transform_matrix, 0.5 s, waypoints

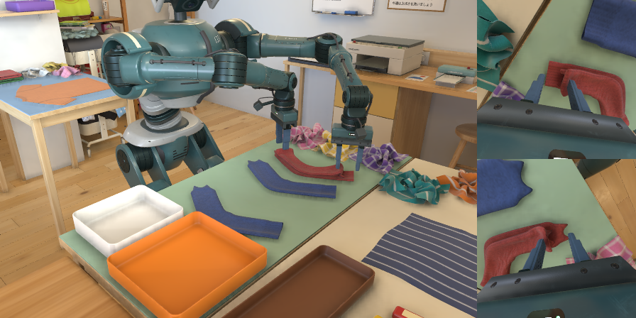R 292 187 42, 0 1 -100, -87 49 1, 45. L 538 182 41, -1 0 -100, -88 -48 1, 45. Base. Camera 1040 -816 565, -62 66 -42, 73 69 -1
right matrix: -0.492 -0.870 -0.004 0.292 -0.870 0.492 0.006 0.187 -0.004 0.006 -1.000 0.042; gripper: 0.045
left matrix: 0.478 -0.879 -0.007 0.538 -0.879 -0.478 -0.005 0.182 0.001 0.009 -1.000 0.041; gripper: 0.045
base: 0.000 0.000 0.000

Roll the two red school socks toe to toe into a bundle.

right matrix: -0.492 -0.871 -0.005 0.287 -0.871 0.492 0.006 0.185 -0.003 0.007 -1.000 0.073; gripper: 0.049
left matrix: 0.478 -0.878 -0.006 0.546 -0.878 -0.478 -0.004 0.186 0.001 0.007 -1.000 0.073; gripper: 0.049
